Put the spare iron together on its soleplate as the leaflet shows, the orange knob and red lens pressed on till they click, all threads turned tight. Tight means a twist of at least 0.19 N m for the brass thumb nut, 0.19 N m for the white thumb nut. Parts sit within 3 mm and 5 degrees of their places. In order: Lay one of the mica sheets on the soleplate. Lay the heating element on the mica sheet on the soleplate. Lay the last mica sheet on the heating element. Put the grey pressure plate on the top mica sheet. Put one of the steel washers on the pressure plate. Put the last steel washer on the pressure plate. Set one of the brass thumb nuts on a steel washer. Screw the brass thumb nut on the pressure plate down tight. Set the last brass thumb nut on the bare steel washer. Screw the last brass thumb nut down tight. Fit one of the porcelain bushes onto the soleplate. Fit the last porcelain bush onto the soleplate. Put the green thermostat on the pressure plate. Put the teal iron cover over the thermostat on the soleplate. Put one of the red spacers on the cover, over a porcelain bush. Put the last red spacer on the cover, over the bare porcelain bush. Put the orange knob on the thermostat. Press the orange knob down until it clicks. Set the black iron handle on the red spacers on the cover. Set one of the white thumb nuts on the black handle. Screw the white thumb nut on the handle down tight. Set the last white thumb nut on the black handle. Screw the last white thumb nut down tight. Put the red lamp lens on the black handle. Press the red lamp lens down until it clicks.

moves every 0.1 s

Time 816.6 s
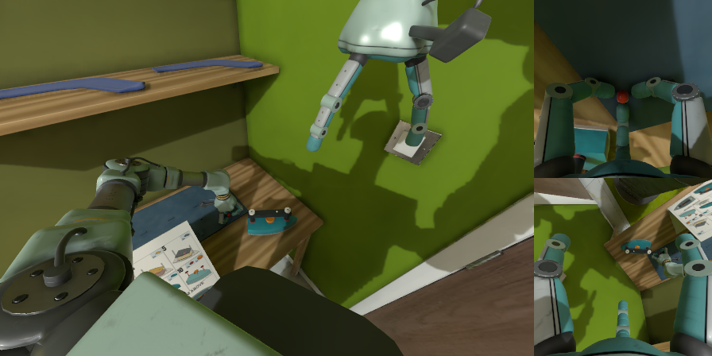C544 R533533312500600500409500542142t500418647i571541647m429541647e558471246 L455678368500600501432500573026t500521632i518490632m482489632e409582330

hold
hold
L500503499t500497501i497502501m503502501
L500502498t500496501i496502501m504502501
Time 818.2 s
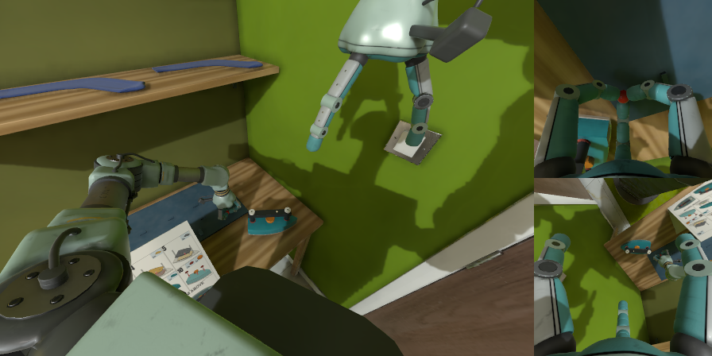C544 R533533312500600500409500542142t500418647i571541647m429541647e559471246 L455671367500600501432500573011t500514632i512494632m489494632e406578330

L501487499
hold
hold
hold
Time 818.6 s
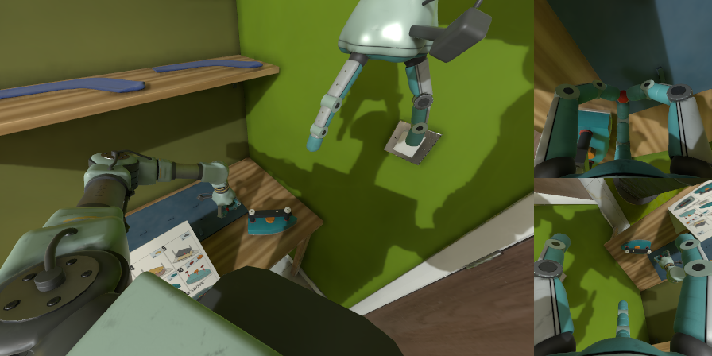C544 R533533312500600500409500542142t500418647i571541647m429541647e559471246 L455667367500600500432500573011t500514632i512494632m489494632e405576330

L500488498
L501475498500501500500
L506458498500504500500
L515450496500509500500
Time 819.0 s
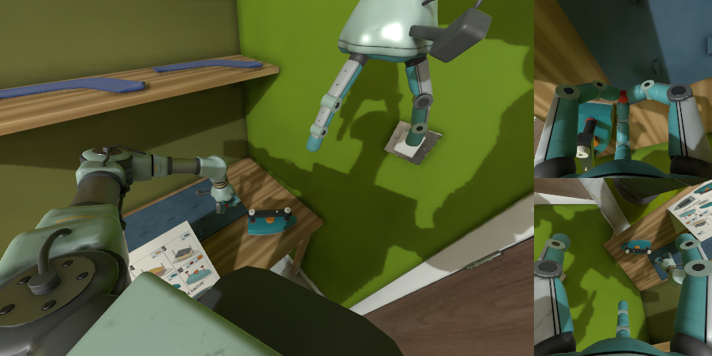C544 R533533312500600500409500542142t500418647i571541647m429541647e559471246 L456658367500600500433500575011t500514632i512494632m489494632e404573329

L535452493500521500500
L554461489500533500500e529484520
L568470487500542501500
L572474487500545501500
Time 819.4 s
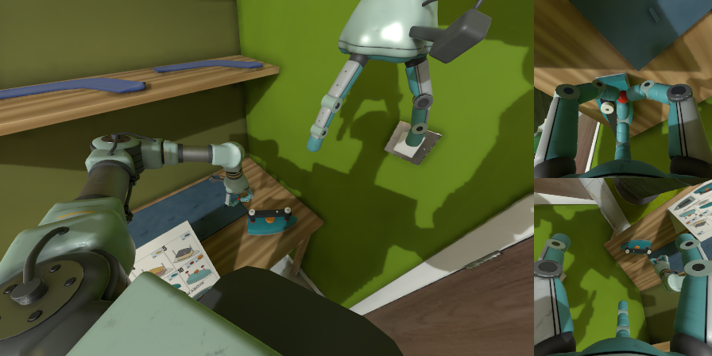C544 R533533312500600500409500542142t500418647i571541647m429541647e559471246 L474645364500600501467499594011t500514632i512494632m489494632e411567335

L573476486500545501500
L572476486499545500500
L572478485500545500500
L568484486500543499500
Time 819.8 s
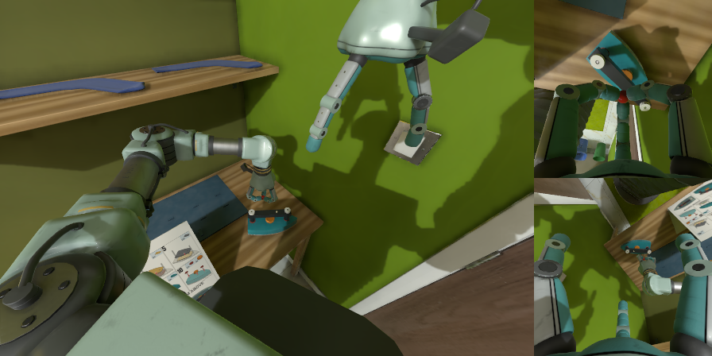C544 R532533312500600500409500542142t500418647i571541647m429541647e558471246 L499637360500600500521500598011t500514632i512494632m489494632e429566342

L552506489500532499500
L533529493500520500500
L514540497
L504536498
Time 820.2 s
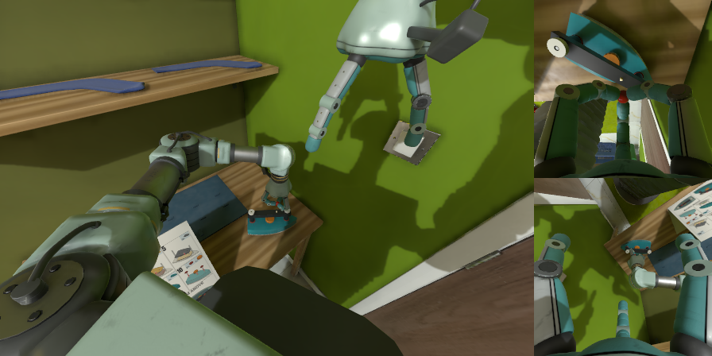C544 R532533312500600500409500542142t500418647i571541647m429541647e558471246 L510645358499600500544500590011t500514632i512494632m489494632e443572344

L500522499
hold
hold
hold
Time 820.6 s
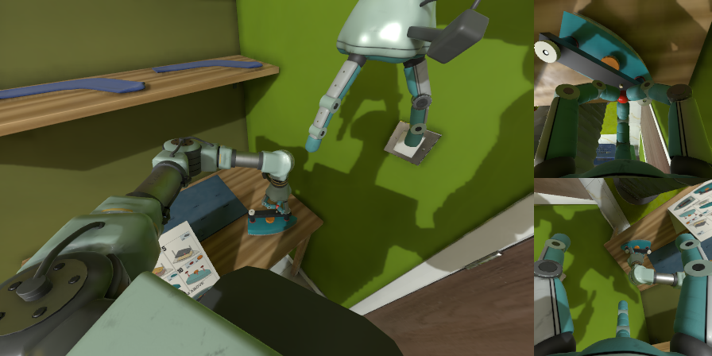C544 R532533312500600500409500542142t500418647i571541647m429541647e558471246 L510649358500600500543500590011t500514632i512494632m489494632e443575343

hold
L500506498
L499511498500501500500
L498515497
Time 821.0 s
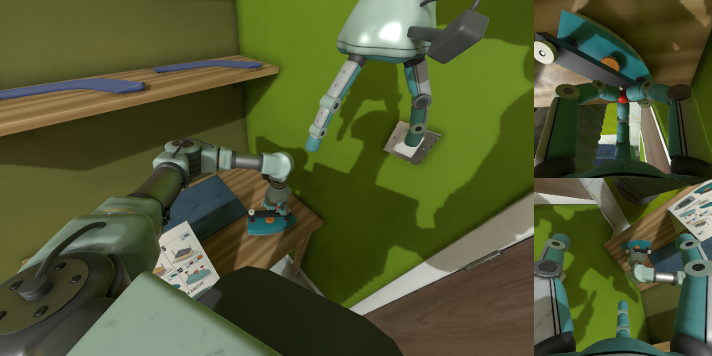C544 R532533312500600500409500542142t500418647i571541647m429541647e558471246 L510651358500600500544500590011t500514632i512494632m489494632e443576343

L498514497
L499512497
L500509498
L500506498
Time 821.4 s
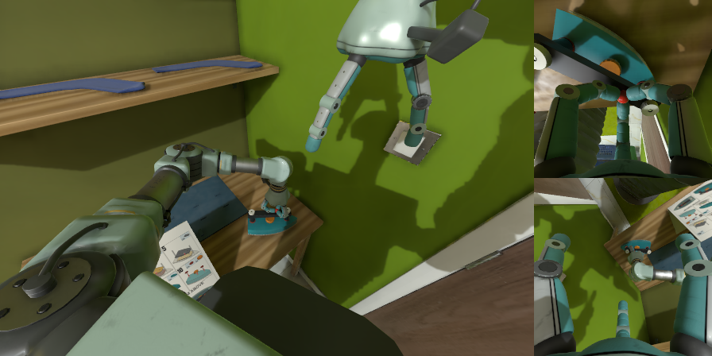C544 R532533312500600500409500542142t500418647i571541647m429541647e558471246 L510655357500600500544500590011t500514632i512494632m489494632e443579342

hold
hold
hold
hold
L500501499
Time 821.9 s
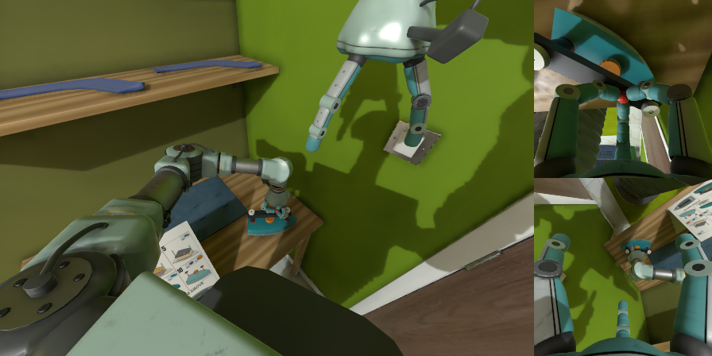C544 R532533312500600500409500542142t500418647i571541647m429541647e558471246 L509655357500600500544500590011t500514632i512494631m489494632e443579342

hold
hold
Lt500498499i498501499m502501499
Lt500501500i500500501m501500500
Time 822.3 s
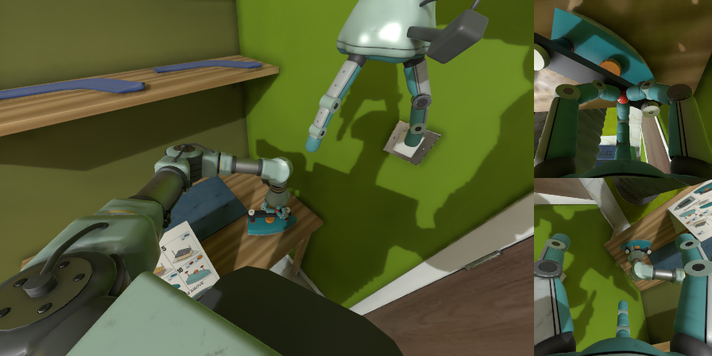C544 R532533312500600500409500542142t500418647i571541647m429541647e558471246 L509655357500600500544500590011t500514632i512494632m489494632e443579342

Lt500502500i501499500m499499500
Lt500503500i503499500m498499500
Lt500504500i504498500m497498500
Lt500503500i503498500
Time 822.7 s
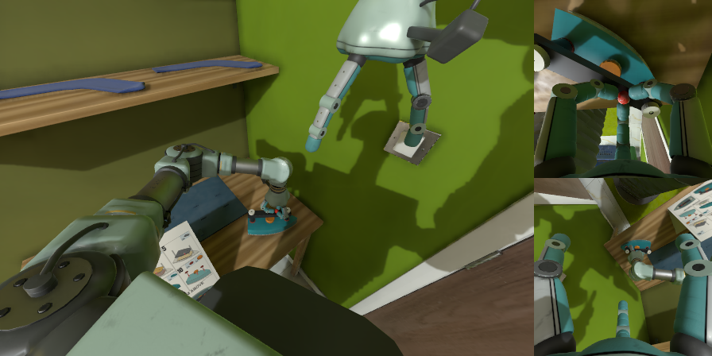C544 R532533312500600500409500542142t500418647i571541647m429541647e558471246 L509655357500600500544500590018t500518632i515492632m486492632e443580342

Lm497498500
Li501499500
L501498498
L501493498
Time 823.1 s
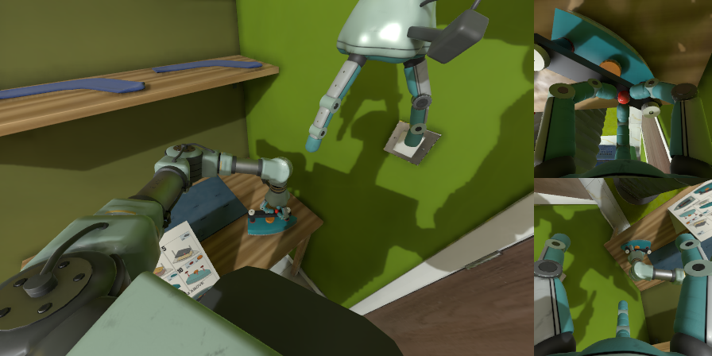C544 R532533312500600500409500542142t500418647i571541647m429541647e558471246 L510655357500600500544500590022t500519632i516491632m484491632e443579342

L501489499i501499501
L500487499t500500501
L500489499
hold
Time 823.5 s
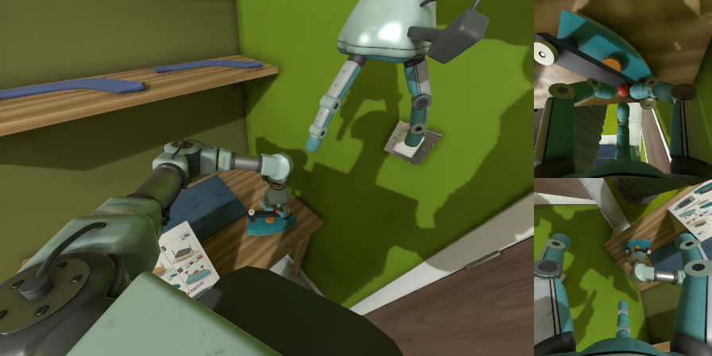C544 R532533312500600500409500542142t500418647i571541647m429541647e558471246 L510651357500600500544500590022t500519633i517490633m484491632e443577343

hold
hold
Lt500496500i496502500m503502501
Lt500495500m504502501
Lt500495500i495503500m504502500
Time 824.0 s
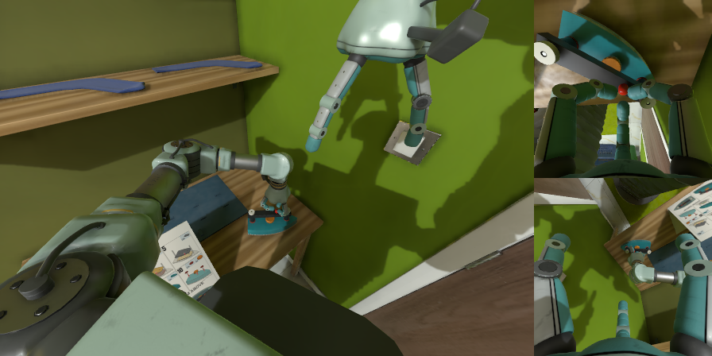C544 R532533312500600500409500542142t500418647i571541647m429541647e558471246 L510651357500600500544500590015t500515633i514492633m486492633e443577343

Lt500495500i495503500m505503500
Lt500496500i495503500m505503500
Lt500495500i495503500m505503500
Lt500495500i495503500m505503500
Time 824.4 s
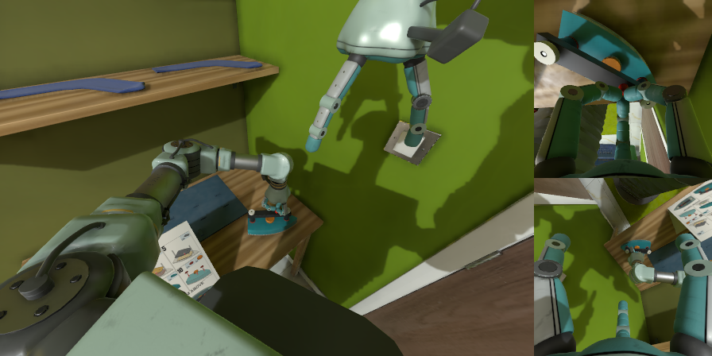C544 R532533312500600500409500542142t500418647i571541647m429541647e558471246 L510651357500600500544500590003t500509633i508495633m492495633e443577343

Lt500495500i495503500m505503500
Lt500498498i497502497m503502497
L501500498t500495496i493504494m507504494
Lt500496498i495503497m505503497
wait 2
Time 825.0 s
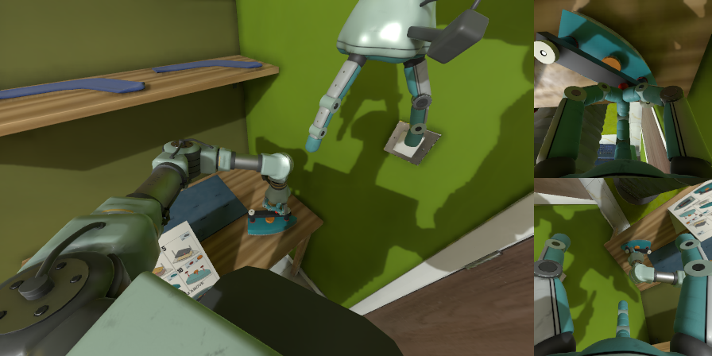C544 R532533312500600500409500542142t500418647i571541647m429541647e558471246 L510651357500600500544500590000t500507634i506496634m493496634e443577343

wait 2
L500504498
L500507498
L500509498
L500508499
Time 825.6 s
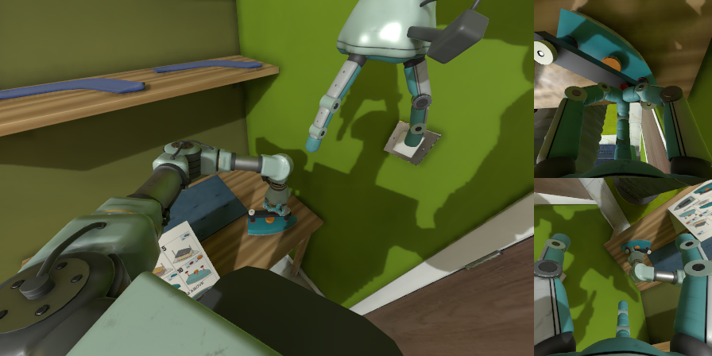C544 R532533312500600500409500542142t500418647i571541647m429541647e558471246 L510652357500600500544500590000t500507633i506496634m493496634e443577343

L500508499t500495496i494504495m507504495
L500508499500500500500t500495497
hold
L499507499
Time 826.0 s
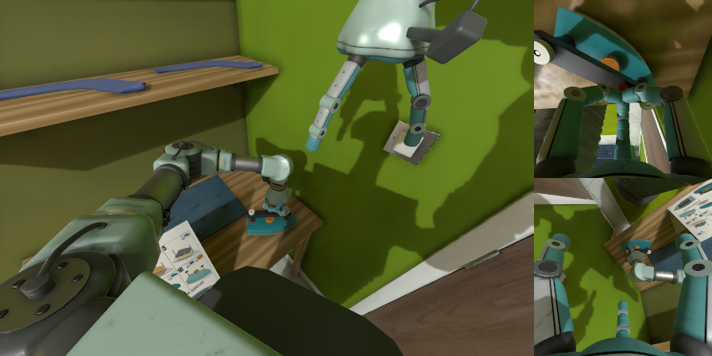C544 R532533312500600500409500542142t500418647i571541647m429541647e558472247 L510652357501600500544499590000t500507632i505495632m494496633e443578343

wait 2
L498509499
L497511499
L497514499
L496515499
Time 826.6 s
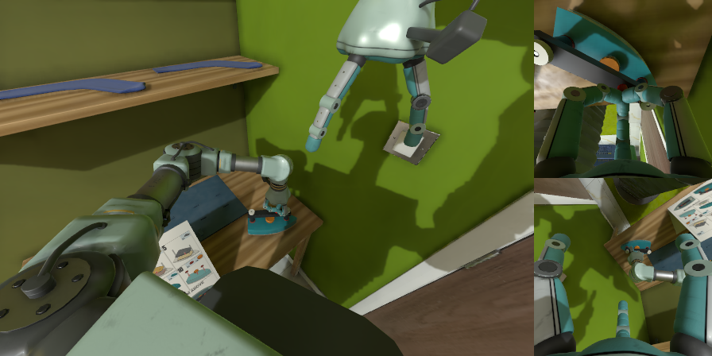C544 R532533312500600500409500542142t500418647i571541647m429541647e558472247 L510653358501600501544499590000t500507632i505495632m493496633e443578343

L495518499
L495519499
L495520499
hold
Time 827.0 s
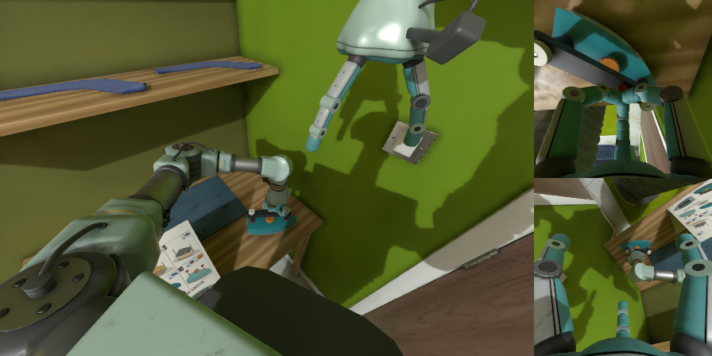C544 R532533313500600500409500542142t500418647i571541647m429541647e558472248 L510653358501600501544498590000t500506631i505495631m493496632e443579344

L495519499
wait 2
L496515499
L496510499
L497506498
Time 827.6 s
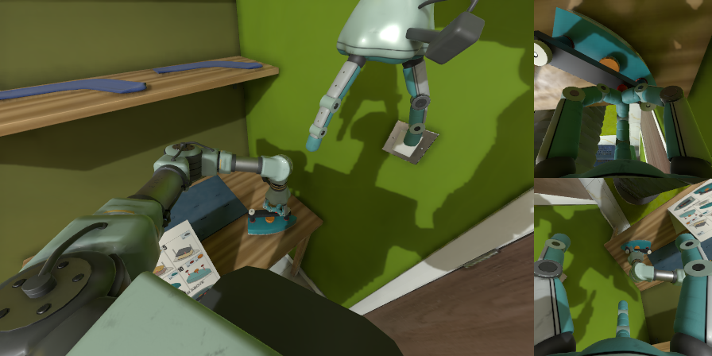C544 R533534313500600500409500542142t500418647i571541647m429541647e558472248 L510653358501600501544499590000t500506631i505495631m493496632e443579344

L498502498
L498497498
L498494498
L498494499i494505497
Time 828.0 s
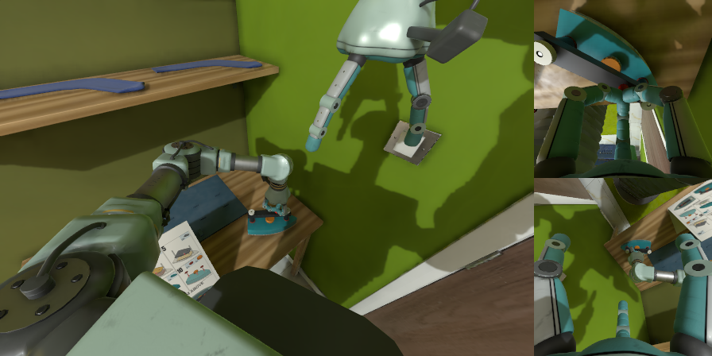C544 R532533312500600500409500542142t500418647i571541647m429541647e558471246 L510651357500600500544500590000t500507633i506496633m493497634e443577343

L500495498
Lt500495497i493505496m508504495
Lt500494496i493505495m508504494
Li492505494m509505493
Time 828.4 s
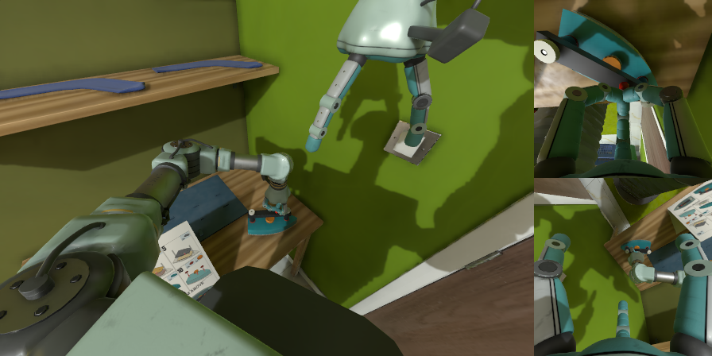C544 R532533312500600500409500542142t500418647i571541647m429541647e558471246 L510650357500600500544500590000t500507633i505496633m493497634e442577343

Lt500493495i491506493m510505492
hold
Lt500498497i497502496m504502495
Lt500508499i506497499m495497498
Lt500513501i512494500m489494499
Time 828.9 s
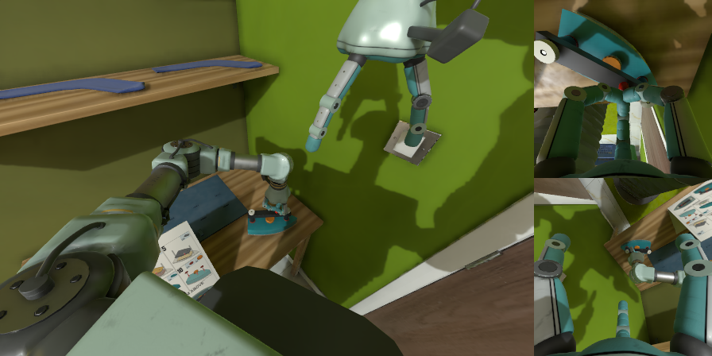C544 R532533312500600500409500542142t500418647i571541647m429541647e558471246 L510650357500600500544500590000t500509632i506496632m493496632e442577343

Lt500511501m490494500
Lt500506500i507496501m494496501
hold
hold
hold
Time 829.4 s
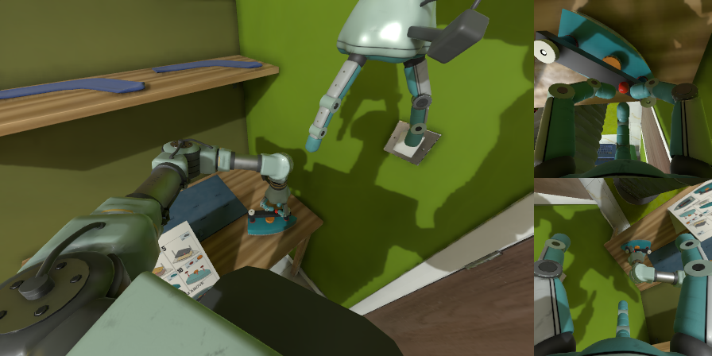C544 R532533312500600500409500542142t500418647i571541647m429541647e558471246 L510651357500600500544500590023t500520632i517490633m484491633e442577343

hold
L500505499
L500510499
L501514499
L501513499
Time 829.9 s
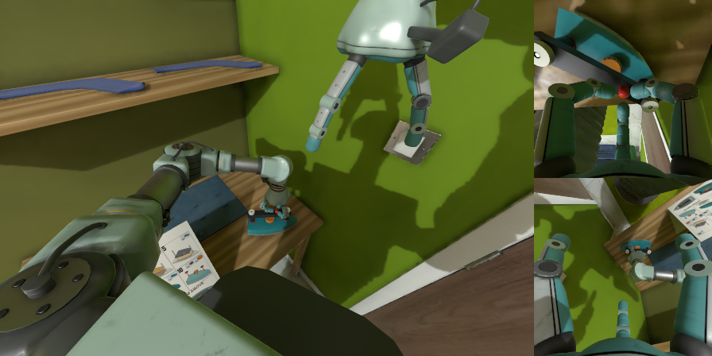C544 R532533312500600500409500542142t500418647i571541647m429541647e558471246 L510654357500600500544500590023t500520632i517490633m484491633e443578343

L501509499
hold
hold
hold
Lt500495500i496502500m504502500
